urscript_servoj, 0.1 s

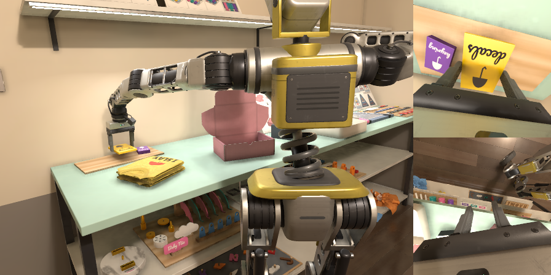R joints 120 67 -105 128 107 -93 -4, 329 -249 247, 0 0 -100, -90 44 0, 41. L joints 80 66 -105 34 108 -67 8, 416 678 59, 8 7 -99, -68 74 0, 83. Torso joints 438. Base. Camera -764 200 387, 97 8 -24, 7 -100 -4
servoj([2.0928, 1.1676, -1.8317, 2.2365, 1.8627, -1.6210, -0.0620]) # right
rq_move(161) # right
servoj([1.3958, 1.1599, -1.8396, 0.5867, 1.8795, -1.1747, 0.1374]) # left
rq_move(63) # left
set_torso([0.438])
set_base([0.000, 0.000, 0.0000])

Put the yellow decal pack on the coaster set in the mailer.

servoj([2.0925, 1.1657, -1.8317, 2.2353, 1.8630, -1.6208, -0.0616]) # right
servoj([1.4695, 1.1922, -1.8337, 0.6335, 1.8224, -1.2296, 0.1626]) # left
rq_move(74) # left
set_base([0.000, 0.000, 0.0003])
